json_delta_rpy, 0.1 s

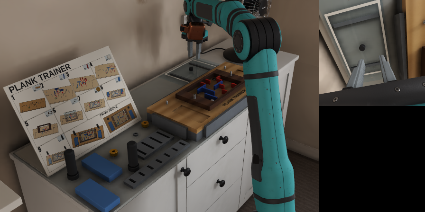R 842 -142 113, -1 0 -100, -91 -41 0, 32. Camera -563 661 792, 79 -35 -50, -42 -91 -3

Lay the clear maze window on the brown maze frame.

{"arm": {"position": {"x": 4.8, "y": 0.0, "z": -8.3}}}
